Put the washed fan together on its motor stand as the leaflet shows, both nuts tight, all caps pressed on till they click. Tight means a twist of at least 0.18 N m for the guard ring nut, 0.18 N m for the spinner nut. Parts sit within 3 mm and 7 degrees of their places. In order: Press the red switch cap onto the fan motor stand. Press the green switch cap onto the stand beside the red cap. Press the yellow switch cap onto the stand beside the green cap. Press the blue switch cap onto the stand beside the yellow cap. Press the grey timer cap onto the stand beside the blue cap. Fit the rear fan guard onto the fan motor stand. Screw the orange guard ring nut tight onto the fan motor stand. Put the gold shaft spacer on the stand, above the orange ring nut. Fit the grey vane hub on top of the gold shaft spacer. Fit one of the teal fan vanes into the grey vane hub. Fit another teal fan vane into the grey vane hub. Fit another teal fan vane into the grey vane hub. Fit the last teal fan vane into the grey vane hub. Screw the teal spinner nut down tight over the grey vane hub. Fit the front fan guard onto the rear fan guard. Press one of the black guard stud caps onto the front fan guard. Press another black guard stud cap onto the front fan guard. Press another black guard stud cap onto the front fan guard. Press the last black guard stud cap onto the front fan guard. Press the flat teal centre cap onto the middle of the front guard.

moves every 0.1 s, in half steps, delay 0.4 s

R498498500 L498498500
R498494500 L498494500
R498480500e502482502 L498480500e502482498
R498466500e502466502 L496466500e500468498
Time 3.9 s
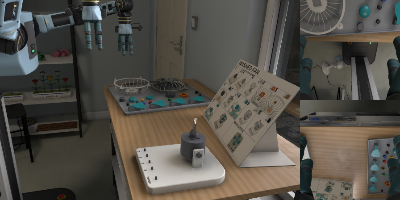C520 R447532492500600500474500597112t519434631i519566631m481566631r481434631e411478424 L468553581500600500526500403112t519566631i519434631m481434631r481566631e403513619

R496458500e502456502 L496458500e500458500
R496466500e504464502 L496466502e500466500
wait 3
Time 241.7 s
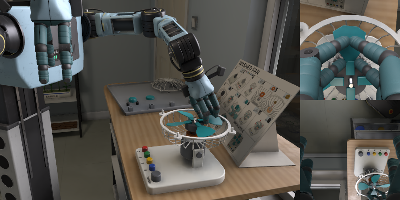C520 R456526371500600500474500597112t519434631i519566631m481566631r481434631e387491345 L544575429539592508526498403000t518506631i519493631m481487631r481514631e502513498

Lm500499500r500501500
L498496502
L498476504
L499456508500498500500
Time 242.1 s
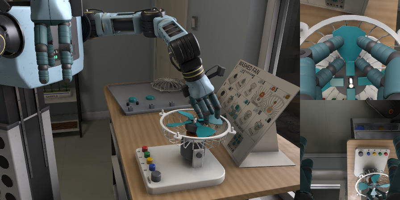C520 R456526371500600500474500597112t519434631i519566631m481566631r481434631e387491345 L544575429539592508526498403017t518517631i519484631m481483631r481517631e502513498

L501446532500492502500
L502450560500484504500
L506464601497474506500
L511478636497464508500e514480602
L512490660497458510500e510486622
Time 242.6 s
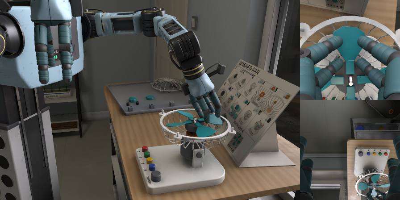C520 R456526371500600500474500597112t519434631i519566631m481566631r481434631e387491345 L544573429539592508526497403019t518517631i519483631m481482631r481518631e502512498

L513498674497454512500e501490631
L512504678495454512500
L512508680495452512500
L510510680495452512500
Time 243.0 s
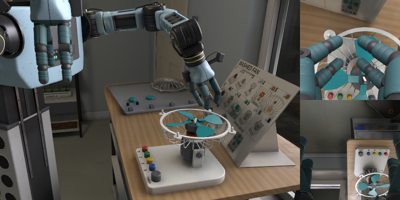C520 R456526371500600501474499597112t519434631i519566631m481566631r481434631e387491345 L545567441537592511536497407019t518517631i519483631m481482631r481518631e504508508

L508510680495452512500
L502514679493452511500
L494518678493452511500
L478524677491450509500
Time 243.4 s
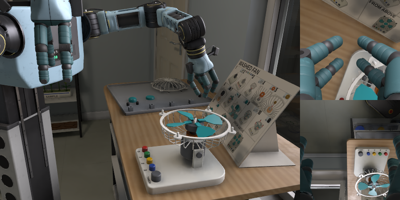C520 R456526371500600501474499597112t519434631i519566631m481566631r481434631e387491345 L548567466529595516557497418019t518517631i519483631m481482631r481518631e504507529

L463530673491448509500
L441536665491448509500
L424544655491448509500
L405550643491448507500
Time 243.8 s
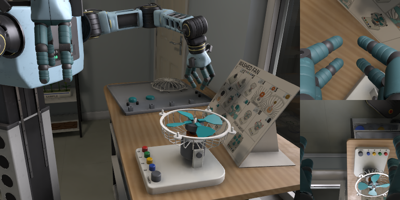C520 R456526371500600501474499597112t519434631i519566631m481566631r481434631e387491345 L549569493519597518575497434019t518517631i519483631m481482631r481518631e498509549

L392554632491450507500
L380558619489452505500
L371562608489454505500
L364562599490454503500e343530559
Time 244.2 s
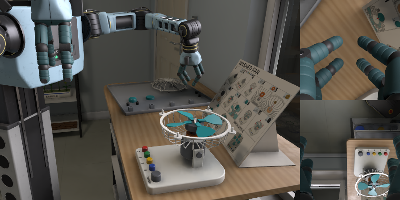C520 R456526371500600501474499597112t519434631i519566631m481566631r481434631e387491345 L542574518510598516590498456019t518517631i519483631m481482631r481518631e486514567

L360564597490456503500e333528546
L360564595490456503500e328528529
L360564593490456503500e324522513
L360564591490456503500e323510496
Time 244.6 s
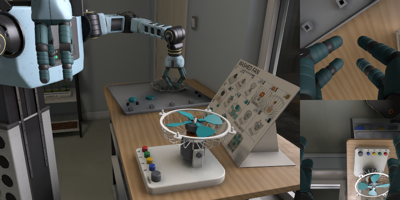C520 R456526371500600500474499597112t519434631i519566631m481566631r481434631e387491345 L525582537504599512598498480019t518517631i519483631m481482631r481518631e466519581

L362564591490458501500e329504479
L369562585490460501500e348492469
L382558577492464499500e379468468
L408552559494472499500e424454478
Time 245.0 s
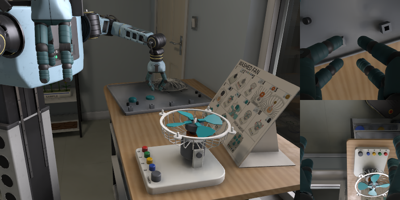C520 R456526371500600500474500597112t519434631i519566631m481566631r481434631e387491345 L505592552501600507600499503019t518517631i519483631m481482631r481518631e440523587

L436544542496480500500e463448488
L463530524e490466495
Le500478500
hold
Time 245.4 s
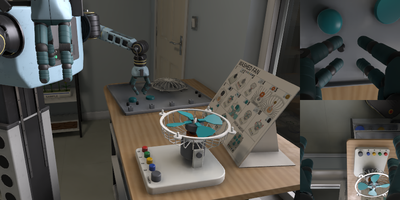C520 R456526371500600500474500597112t519434631i519566631m481566631r481434631e387491345 L485602565500600502597500524019t518517631i519483631m481482631r481518631e416522583

hold
hold
hold
hold
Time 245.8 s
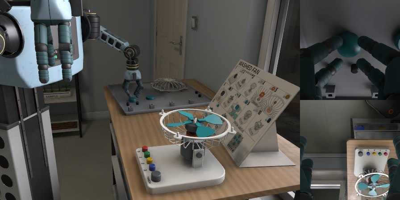C520 R456526371500600500474500597112t519434631i519566631m481566631r481434631e387491345 L477608570500600500595500533019t518517631i519483631m481482631r481518631e411516582

hold
L500500498
hold
hold
L498500498
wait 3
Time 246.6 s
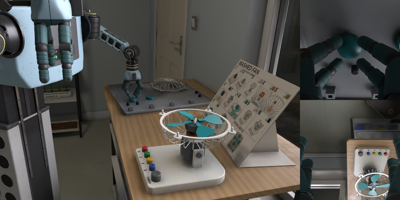C520 R456526371500600500474500597112t519434631i519566631m481566631r481434631e387491345 L477608570500600500594500533019t518517631i519483631m481482631r481518631e411516582

L500500500t500506500i500494500m500494500r500505500
Lt500509500i500491500m500491500r500508500
Lm500492500
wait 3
L498502500
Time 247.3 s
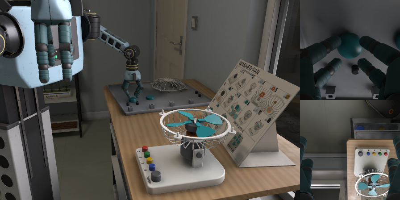C520 R456526371500600500474500597112t519434631i519566631m481566631r481434631e387491345 L477608570500600500594500533027t518522631i519479631m481479631r481521631e411516582

L498520498e518496506
L496536498e531486511
L498536498
hold
hold
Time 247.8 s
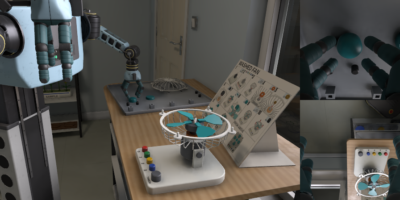C520 R456526371500600500474500597112t519434631i519566631m481566631r481434631e387491345 L477608570500600500594500533036t518526631i519474631m481474631r481526631e412516582

hold
hold
Lt500494500i500504500m500505500r500495500
hold
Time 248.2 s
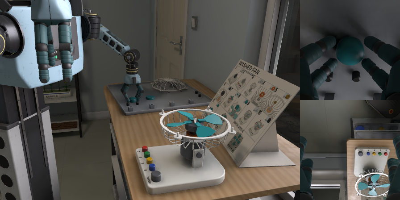C520 R456526371500600500474500597112t519434631i519566631m481566631r481434631e387491345 L477613570500600500594500533037t518526631i519474631m481474631r481526631e416514584

Li500504500m500505500r500495500
Lt500494500i500504500m500505500r500494500
Lt500494500i500504500m500505500r500495500
Li500504500m500505500r500495500
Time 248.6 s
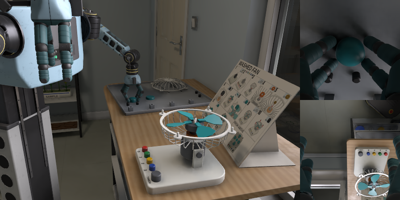C520 R456526371500600500474500597112t519434631i519566631m481566631r481434631e387491345 L477613570500600500594500533033t518524631i519475631m481475631r481524631e416514584

Lt500501500i500504501m500501500r500499500
Lt500495498i500506498m500508497r500493497
Lt500490496i500513495m500516494r500485494
Lt500485494i500518492m500521491r500479491
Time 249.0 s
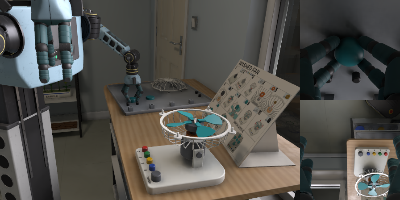C520 R456526371500600500474500597112t519434631i519566631m481566631r481434631e387491345 L477613570500600500594500533023t519518632i519479631m481480632r481519631e416514584

Lr500481492
Lm500518493
hold
Lt499489496
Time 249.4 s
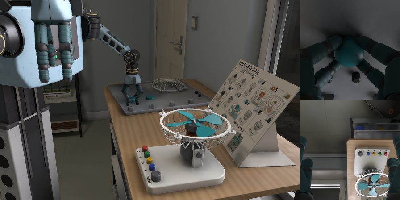C520 R456526371500600500474500597112t519434631i519566631m481566631r481434631e387491345 L477613570500600500594500533018t519516631i519482630m481482631r481516630e416514584

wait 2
L504480496
L517460490500498500500
L547442473500492500500
L581436456500488500500e553516515
L613434439500482500500e592528521
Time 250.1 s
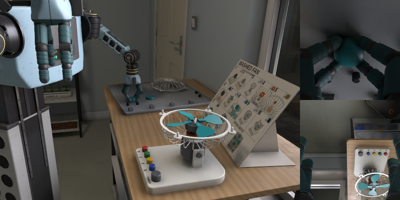C520 R456526371500600500474500597112t519434631i519566631m481566631r481434631e387491345 L477613570500600500594500533016t519515630i519483630m481483631r481515630e416514584

L636434427500480500500e622532522
L646434422500478500500e645528514
L651436419500478500500e659522502
L653436415500476498500e664514488
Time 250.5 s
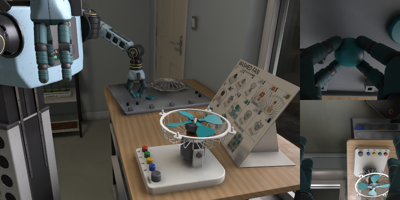C520 R456526371500600500474500597112t519434631i519566631m481566631r481434631e387491345 L484605566500600500593500536016t519515630i519483630m481483631r481515630e418514584

L653436415500476498500
L653436413500476498500
L651436413500478498500
L650436408500476498500
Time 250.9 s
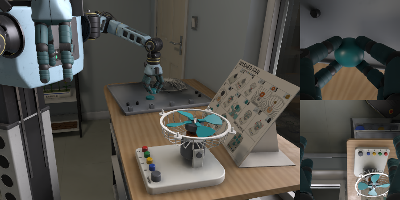C520 R456526371500600500474500597112t519434631i519566631m481566631r481434631e387491345 L506596554499600500588501547016t519515630i519483630m481483631r481515630e438519587

L644436402500476498500e643486416
Re500496500 L632440389500474498500e634480403
L617442373500472498500
L593446355500472496500
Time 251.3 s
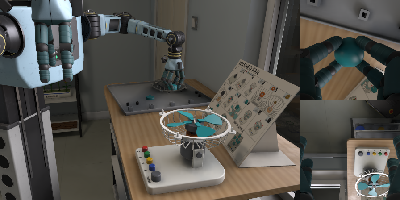C520 R456526371500600500474500597112t519434631i519566631m481566631r481434631e387491345 L530586541499600500582501557016t519515630i519483630m481483631r481515630e463519582

L566450340500470496500
L533460328500470496500
L506468324500470498500
L480476321500472498500e548486398
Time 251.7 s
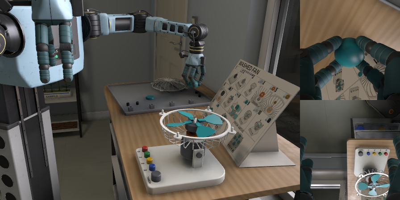C520 R456526371500600500474500597112t519434631i519566631m481566631r481434631e387491345 L550577524498600500573501568016t519515630i519483630m481483631r481515630e484517568

L462482321498474498500e540486401
L447486322498476498500e534486399
L441488323498476498500
L439488325498476500500
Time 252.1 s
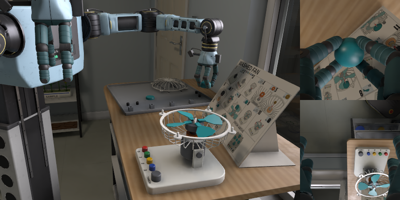C520 R456526371500600500474500597112t519434631i519566631m481566631r481434631e387491345 L556571499499600501562500579016t519515630i519483630m481483631r481515630e497515551

L439490325498476500500
L437490325498476500500
L437492327498476500500
L440494337498476500500
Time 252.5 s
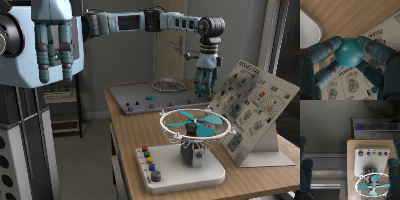C520 R456526371500600500474500597112t519434631i519566631m481566631r481434631e387491345 L549569471500600501551499586016t519515630i519483630m481483631r481515630e503512535

L446498352498480500500
L459508387498484500500t499490496i501517493m501518492r501483493
L471516425
L484516460498494498500
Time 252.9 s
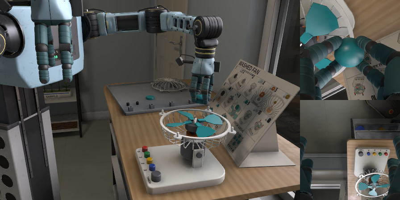C520 R456526371500600500474500597112t519434631i519566631m481566631r481434631e387491345 L540568445500600501539499592016t519515630i519483630m481483631r481515630e505512515

hold
hold
hold
hold
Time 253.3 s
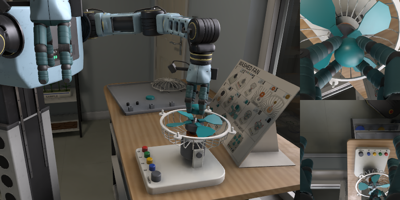C520 R456526371500600500474500597112t519434631i519566631m481566631r481434631e387491345 L534569427499600501531499595016t519515630i519483630m481483630r481515630e502512498

hold
hold
L497500506
L497498508
hold
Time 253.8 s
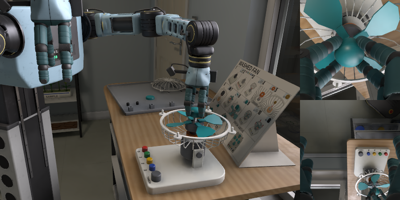C520 R456526371500600500474500597112t519434631i519566631m481566631r481434631e387491345 L534570425500600500531500595016t519515630i519483630m481483630r481515630e502513495

hold
hold
hold
L498506502500500502500i501517493m501518493r501483493
L498512502i501517493m501518493r501483493
